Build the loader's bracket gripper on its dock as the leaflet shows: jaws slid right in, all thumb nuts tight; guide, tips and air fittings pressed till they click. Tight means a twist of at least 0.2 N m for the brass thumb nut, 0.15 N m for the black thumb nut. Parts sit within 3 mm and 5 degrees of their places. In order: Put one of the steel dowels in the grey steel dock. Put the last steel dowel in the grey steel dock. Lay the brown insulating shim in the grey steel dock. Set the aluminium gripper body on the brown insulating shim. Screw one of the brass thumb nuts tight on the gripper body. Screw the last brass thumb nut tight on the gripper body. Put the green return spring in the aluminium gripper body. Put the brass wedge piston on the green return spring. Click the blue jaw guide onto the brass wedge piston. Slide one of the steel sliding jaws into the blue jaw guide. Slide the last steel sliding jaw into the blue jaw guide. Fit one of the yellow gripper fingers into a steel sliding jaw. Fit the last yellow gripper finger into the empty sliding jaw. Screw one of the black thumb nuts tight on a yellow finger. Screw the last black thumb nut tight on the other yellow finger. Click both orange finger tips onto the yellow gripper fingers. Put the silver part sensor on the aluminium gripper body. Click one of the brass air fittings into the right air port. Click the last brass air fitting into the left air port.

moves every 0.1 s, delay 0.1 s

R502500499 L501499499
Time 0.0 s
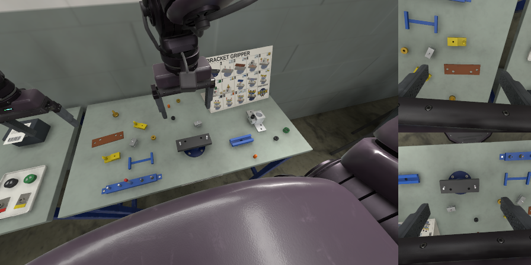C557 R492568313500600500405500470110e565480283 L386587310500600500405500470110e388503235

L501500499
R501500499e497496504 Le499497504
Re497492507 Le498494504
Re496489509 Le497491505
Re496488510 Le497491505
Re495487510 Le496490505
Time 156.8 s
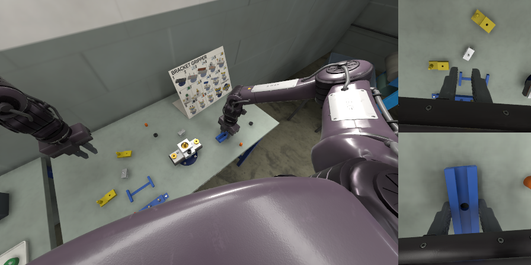C557 R539666353500600500562500421040e589552319 L400613300500600500579500561021e375527233

R500499499500500500490
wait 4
R500498499
R500495499
R498484498
R494473494
R485465486
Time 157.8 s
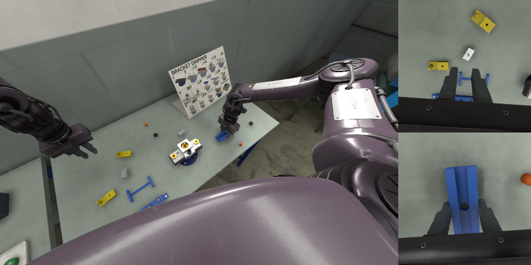C557 R537660352500600500562500421040e590549318 L400613300500600500579500561021e375527232

R475462479
R468463476
R466466474e483485508
R465467473e480486509
R466467473500501500500e480488508
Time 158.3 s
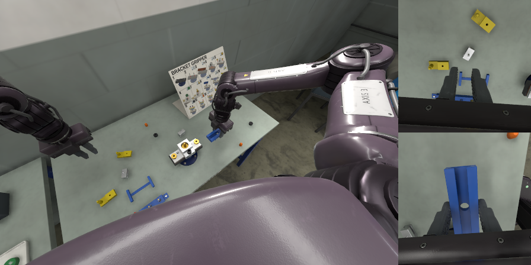C557 R521641340500600501562500421040e586542321 L400614300500600500579500561021e375528233

R465468473e475481508
R464470472e468475508
R462475470e462473507
R460483469e460482507
R459491468e458493507
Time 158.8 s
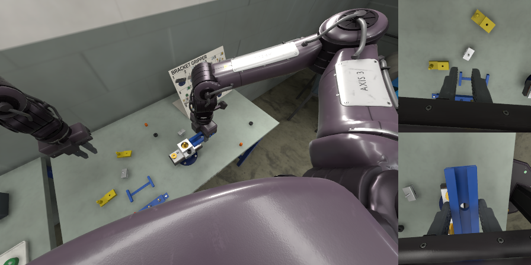C557 R500626324500600501561501421040e568529325 L400613300500600500579500561021e375527233

R461498469e458500506
R469502475e463502503
R478503482
R489503490
R498502497
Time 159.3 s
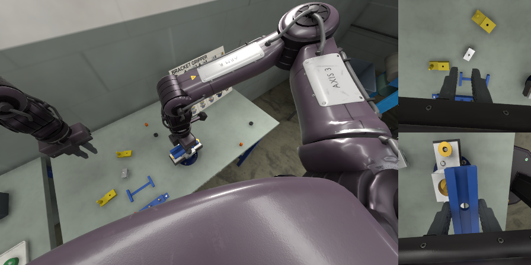C557 R484627313500600501561500421040e552530326 L401613300500600500579500561021e376527233

R502501500
hold
R501499499
hold
R501499500 L501499499
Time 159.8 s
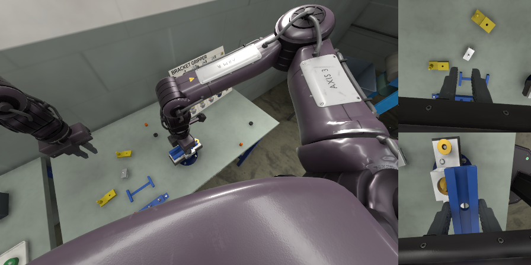C557 R484627313500600500561500421040e551530326 L401613300500600500579500561021e375527233

R501499506500501500500
R501500513
R501500517
R501500518
R501503513
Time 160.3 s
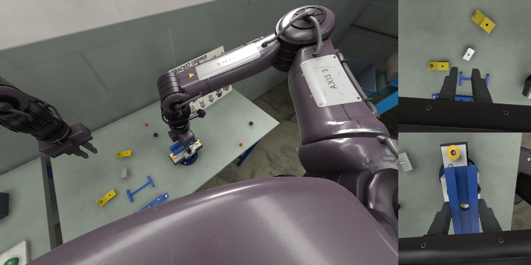C557 R484628321500600500560500420040e552531326 L401613300500600500579500561021e375527233

R501505507
R501505503
R501503500
R501502499
R501502499
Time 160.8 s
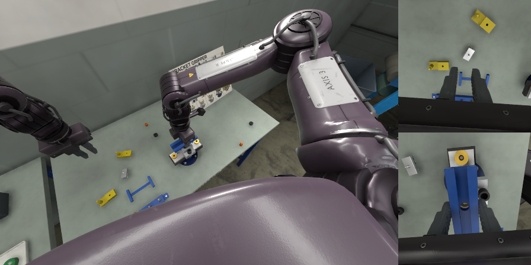C557 R484630322500600500560500420040e552532327 L401613300500600500579500561021e375527233

R502504500498500502500
R502505500497500504500
R503505500497500505500
R503505500497500504500
R502504499498500503500
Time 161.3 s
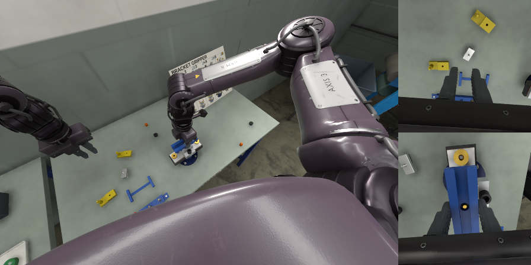C557 R484633322494600496560500420040e557535327 L401613300500600500579500561021e375527233

R501503499
R500502498
R499500498
R499501498
R499502498501500499500
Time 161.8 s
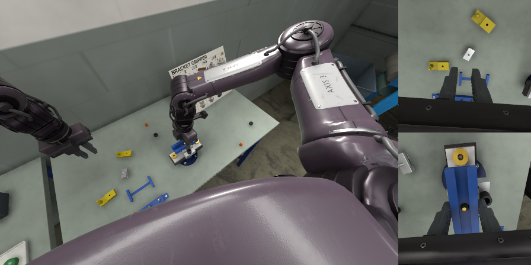C557 R484635322494600496560500420040e556536327 L400613300500600500579500561021e375527233

R500502498503500496500
R500503499504500495500
R501502499503500496500
hold
hold
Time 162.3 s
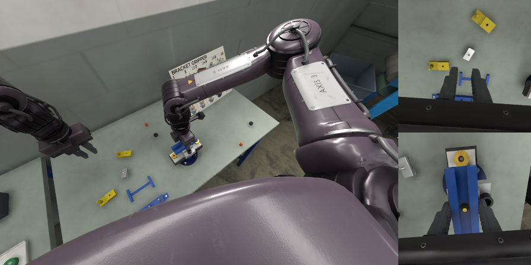C557 R484636322500600500561500420040e551536328 L401613300500600500579500561021e375527233

R501503499e497500500
R501506499e496501500
R501508499
R501511499
hold
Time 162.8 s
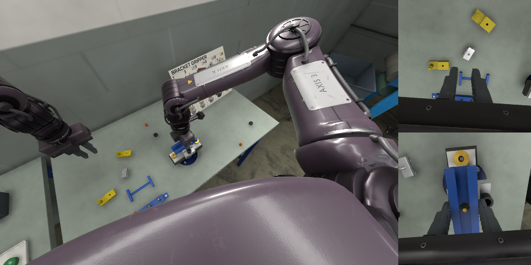C557 R483636323500600501561500420040e550535328 L400613300500600500579500561021e375527234

R501511499
hold
hold
R501507499
R501503499
R501499499
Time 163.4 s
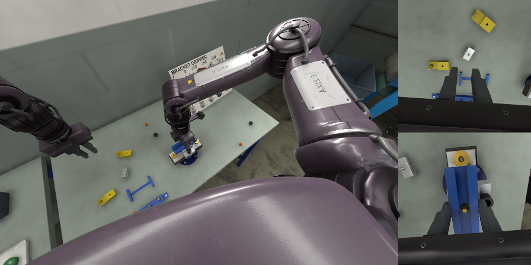C557 R484636323500600500561500420040e550535328 L400613301500600500579500561021e375527234

R501496498
hold
hold
R501496499500500500510
R501496499500500500509
